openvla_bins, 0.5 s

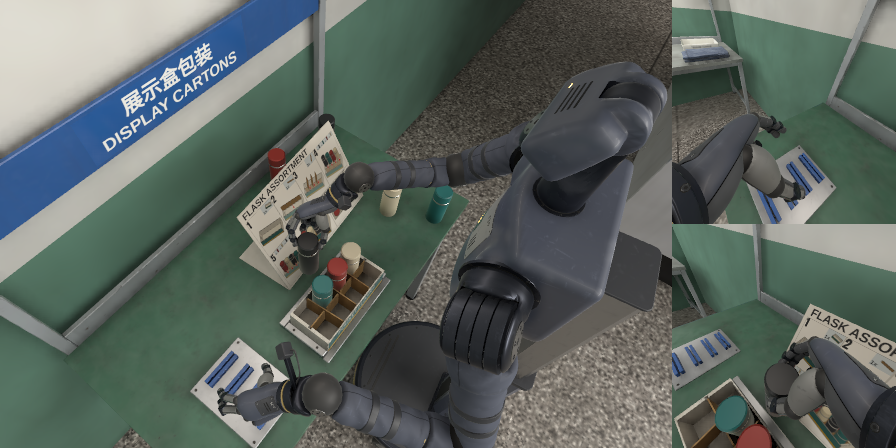R -74 47 1127, -12 87 47, -98 -18 7, 49, tips 15 13 125, 23 76 126, 6 78 125, -10 43 56, -22 42 50. L -194 335 929, -40 -5 92, 82 -47 33, 86, tips 15 3 124, 24 -97 126, 7 -97 125, -10 -40 66, -22 -39 60. Base. Camera 2024, 4 -53 -85

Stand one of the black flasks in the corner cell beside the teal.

118 197 78 130 106 95 89 128 128 128 128 128 128 128 128 128 128 128 128 128 128 128 128 128 128 128 128 128 227 128 128 128 128 128 128 128 128 128 128 128 128 128 128 128 128 128 128
